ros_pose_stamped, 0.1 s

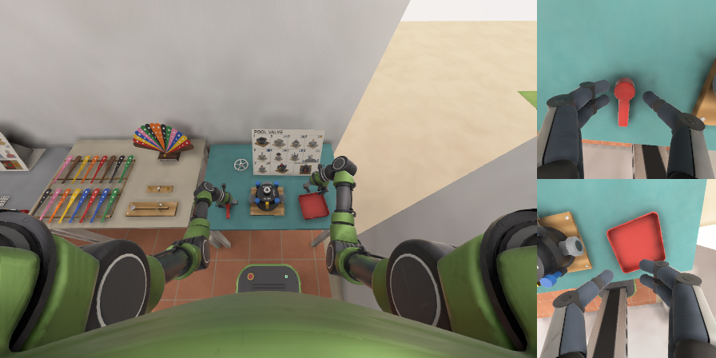R 512 -232 982, 0 0 -100, -8 -100 0, 35, tips 0 -27 146, 12 26 147, -12 26 147. L 501 234 819, 10 2 -99, 2 -100 -2, 46, tips 0 32 145, 12 -31 147, -12 -31 147. Base. Head 0 60. Camera 101 0 1819, 50 0 -87, 0 -100 0
right_pose: {position: {x: 0.5116, y: -0.2318, z: 0.9821}, orientation: {x: 0.999, y: -0.040, z: 0.003, w: 0.001}}
right_gripper: {position: 0.0353}
right_thumb: {thumb_x: 0.0000, thumb_y: -0.0267, thumb_z: 0.1457}
right_index: {index_x: 0.0115, index_y: 0.0257, index_z: 0.1466}
right_middle: {middle_x: -0.0115, middle_y: 0.0257, middle_z: 0.1466}
left_pose: {position: {x: 0.5015, y: 0.2343, z: 0.8194}, orientation: {x: -0.999, y: -0.009, z: -0.051, w: 0.012}}
left_gripper: {position: 0.0456}
left_thumb: {thumb_x: 0.0000, thumb_y: 0.0316, thumb_z: 0.1452}
left_index: {index_x: 0.0115, index_y: -0.0312, index_z: 0.1469}
left_middle: {middle_x: -0.0115, middle_y: -0.0310, middle_z: 0.1468}
base: {forward: 0.0000, left: 0.0000, turn_left: 0.000}
head: {pan: -0.001, tilt: 1.048}

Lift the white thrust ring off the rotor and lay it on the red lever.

right_pose: {position: {x: 0.5115, y: -0.2317, z: 0.9821}, orientation: {x: 0.999, y: -0.040, z: 0.003, w: 0.000}}
right_gripper: {position: 0.0358}
right_thumb: {thumb_x: 0.0000, thumb_y: -0.0269, thumb_z: 0.1457}
right_index: {index_x: 0.0115, index_y: 0.0262, index_z: 0.1472}
right_middle: {middle_x: -0.0115, middle_y: 0.0262, middle_z: 0.1472}
left_pose: {position: {x: 0.5052, y: 0.2124, z: 0.8637}, orientation: {x: -0.999, y: -0.009, z: -0.046, w: 0.012}}
left_gripper: {position: 0.0458}
left_thumb: {thumb_x: 0.0000, thumb_y: 0.0317, thumb_z: 0.1452}
left_index: {index_x: 0.0115, index_y: -0.0315, index_z: 0.1468}
left_middle: {middle_x: -0.0115, middle_y: -0.0311, middle_z: 0.1467}
base: {forward: 0.0000, left: 0.0001, turn_left: 0.000}
head: {pan: -0.004, tilt: 1.049}
